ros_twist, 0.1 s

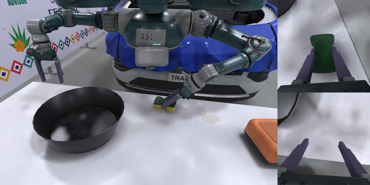R 224 -439 860, 4 0 -100, 2 -100 0, 80. L 192 85 774, -11 -66 -75, -98 17 -1, 40. Camera 825 80 1221, -83 -15 -53, -18 98 0

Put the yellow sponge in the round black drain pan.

right_twist: {linear: {x: 0.000, y: 0.000, z: 0.000}, angular: {x: 0.00, y: 0.00, z: 0.00}}
right_gripper: {position: 0.080}
left_twist: {linear: {x: 0.134, y: -0.016, z: 0.001}, angular: {x: 0.00, y: 0.00, z: 0.00}}
left_gripper: {position: 0.038}
